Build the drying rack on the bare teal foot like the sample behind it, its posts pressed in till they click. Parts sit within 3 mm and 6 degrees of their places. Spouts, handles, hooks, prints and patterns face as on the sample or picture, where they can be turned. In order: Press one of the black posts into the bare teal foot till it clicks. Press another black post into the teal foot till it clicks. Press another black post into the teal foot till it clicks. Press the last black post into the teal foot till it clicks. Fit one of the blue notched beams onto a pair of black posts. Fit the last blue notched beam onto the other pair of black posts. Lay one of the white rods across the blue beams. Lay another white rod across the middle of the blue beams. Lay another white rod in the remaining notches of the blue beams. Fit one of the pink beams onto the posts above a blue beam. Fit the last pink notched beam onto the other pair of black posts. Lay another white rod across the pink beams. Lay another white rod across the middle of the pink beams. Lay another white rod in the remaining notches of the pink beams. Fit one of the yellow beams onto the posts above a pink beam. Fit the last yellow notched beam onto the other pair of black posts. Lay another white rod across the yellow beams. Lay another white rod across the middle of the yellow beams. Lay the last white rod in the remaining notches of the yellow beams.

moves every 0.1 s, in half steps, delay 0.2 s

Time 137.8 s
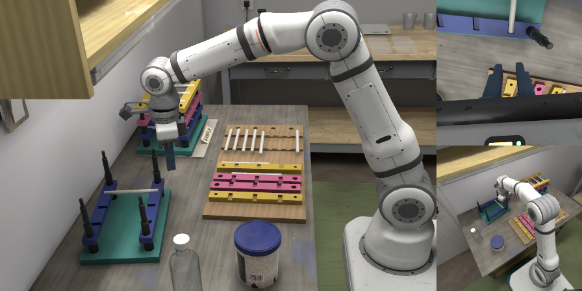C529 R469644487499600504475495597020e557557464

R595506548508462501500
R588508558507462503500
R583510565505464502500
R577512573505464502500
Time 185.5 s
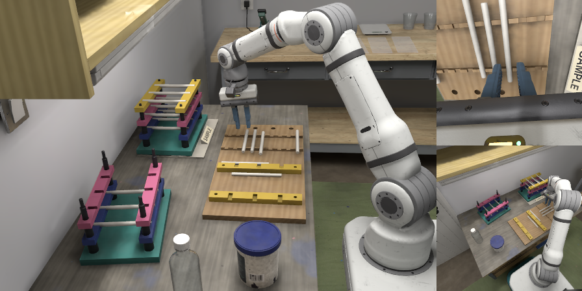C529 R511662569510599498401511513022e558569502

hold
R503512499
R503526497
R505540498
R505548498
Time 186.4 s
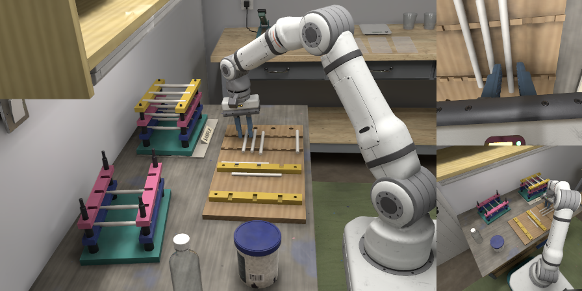C529 R512672568511599498402511514022e557570504

R500502500
R500502500500500500478
hold
hold
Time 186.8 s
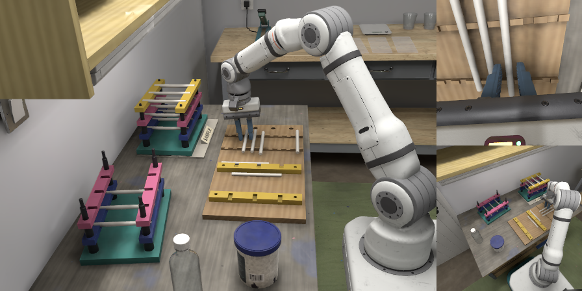C529 R512673569510599498402511514022e557571504

hold
hold
hold
hold
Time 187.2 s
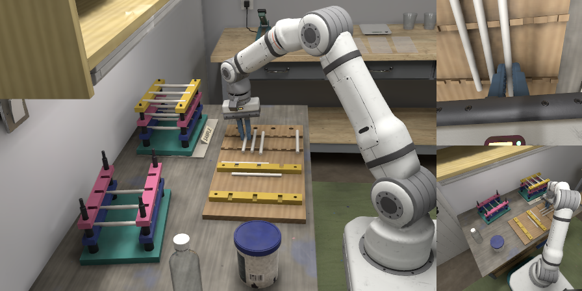C529 R512673569511599498402511514008e557571504

hold
R498492499
R498482499
R500474496
R502474490
R512476473500502500500
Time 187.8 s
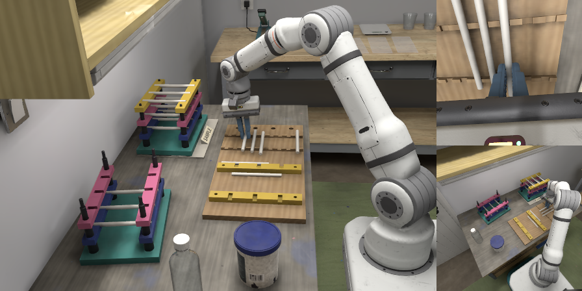C529 R512670568511599498402511514008e558570503

R521482452500506500500
R523480427502514501500
R521478409500522500500
R514474399499528502500
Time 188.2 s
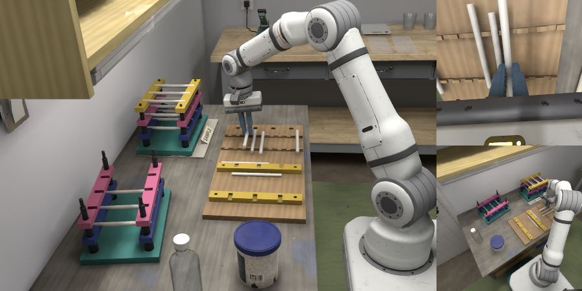C529 R515665561510599498402510517008e562563496

R508474398499534502500
R497474398499536502500
R488476398499536502500
R478476401501536503500
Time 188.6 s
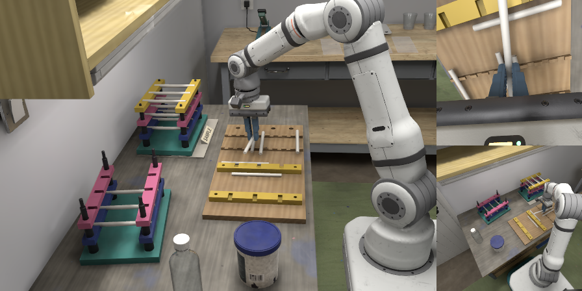C529 R517659541509600497408509537008e570556481

R471474402501536503500
R463474405498536504500
R457474409498536504500
R448476414501536503500
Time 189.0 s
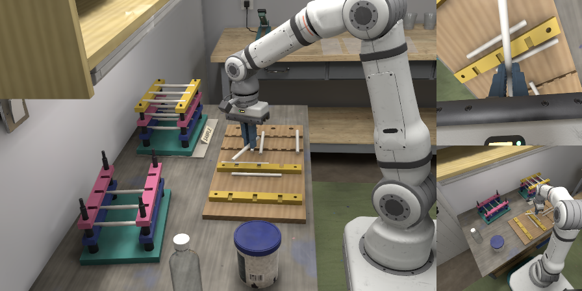C529 R512654520506600497420507560008e575552470

R441478417501536503500
R434478423501536503500
R429478429501536503500
R422482435501536503500
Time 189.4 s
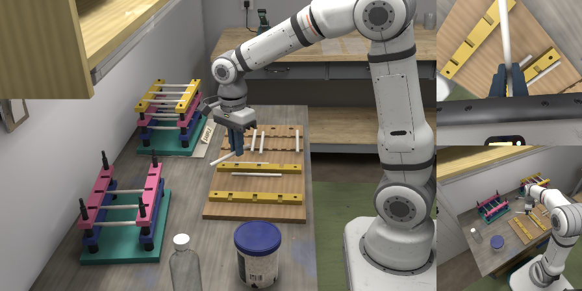C529 R501648502503600496438505579008e575552465

R415486440501536503500
R409488449502536501500
R406490456502536501500
R401496467501536503500
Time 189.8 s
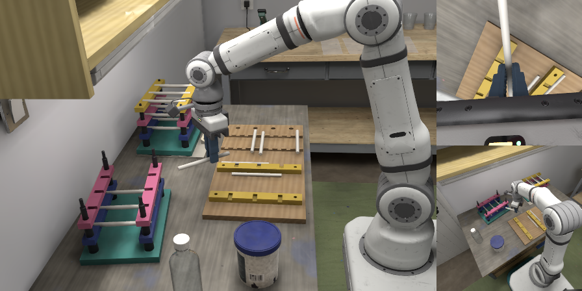C529 R484644489501600498461503592008e566554464

R399500477501536503500
R395504491501534503500
R394508501502530501500
R406512509502522501500
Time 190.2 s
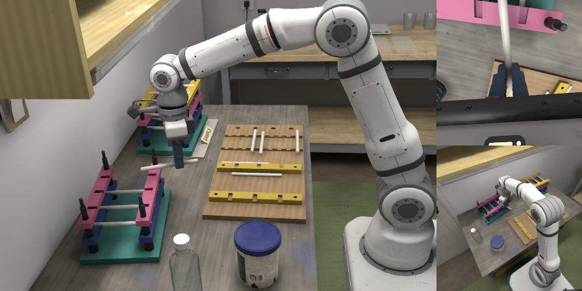C529 R464643483501600499486501599008e549561465

R422516514502512501500
R445512515499506502500
R467508511
R486504507
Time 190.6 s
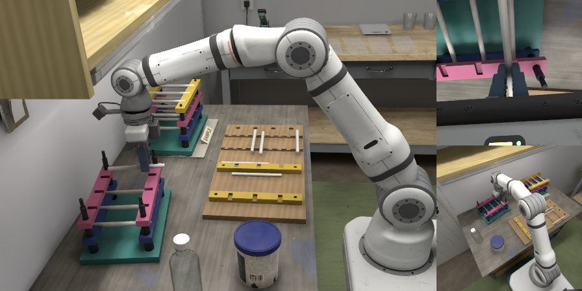C529 R445645485501600500499500600008e534570467

hold
hold
hold
hold
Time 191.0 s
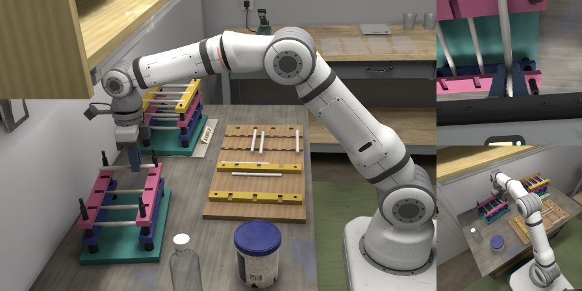C529 R442646486500600500500500600008e533572468

R498510499
R498520499
R498528499
R500528500
R500524500
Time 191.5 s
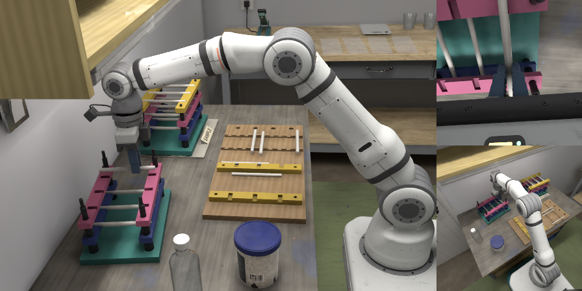C529 R442648486500600499500501600008e532572468

R500520500
R500512500
hold
hold
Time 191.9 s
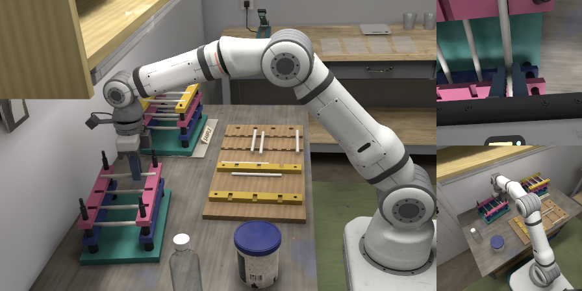C529 R442652486500600500500500600008e531573468

R500504500502500501511
hold
R500504500500500500500
hold
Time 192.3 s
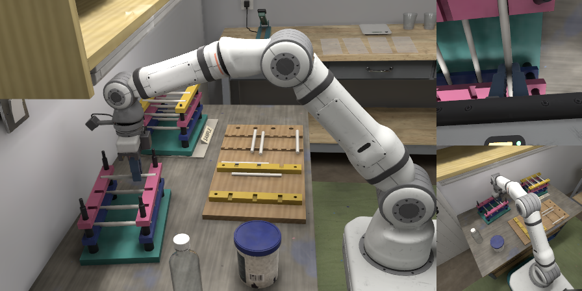C529 R442652486500600500500500600010e532573468

hold
hold
R500496500
R500484500
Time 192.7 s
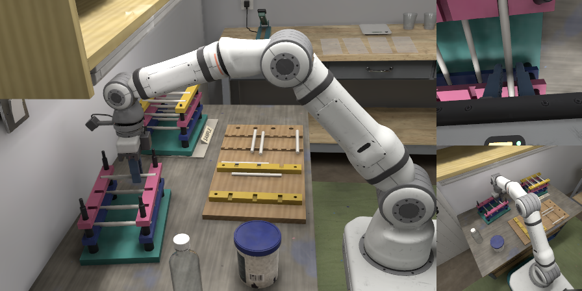C529 R442653486500600500500500600019e531573468

R499470506500500500503
R499458517
R504454541
R511456568500498500500
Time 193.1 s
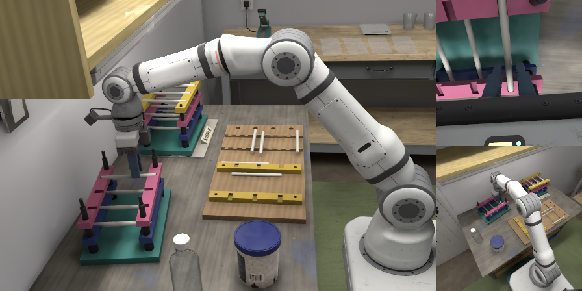C529 R442647488500600500500500600022e532573469

R522466593500492500500
R532478601500482500500
R542486597498472499500
R544492589498466499500
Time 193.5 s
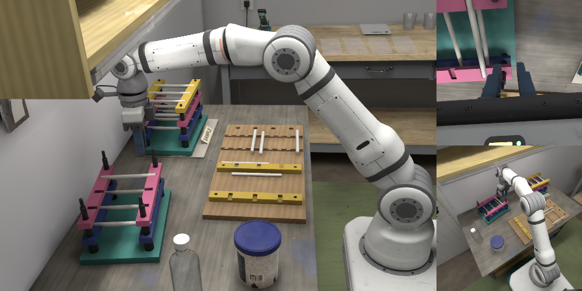C529 R446639505500600500493500600022e534572476

R546496584498462499500
R550500579498462499500
R553502578498462499500
R556504575498462499500
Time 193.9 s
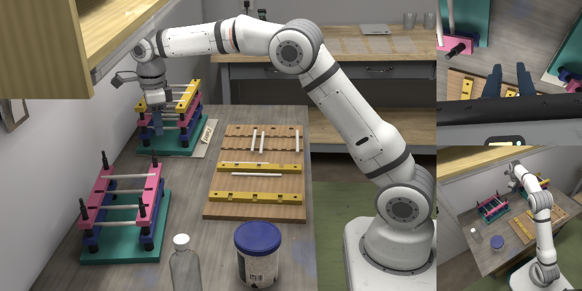C529 R456637523501600498468503595022e539571483

R557506573497460497500
R561508571499460497500
R561512569499460497500
R564514568499462497500
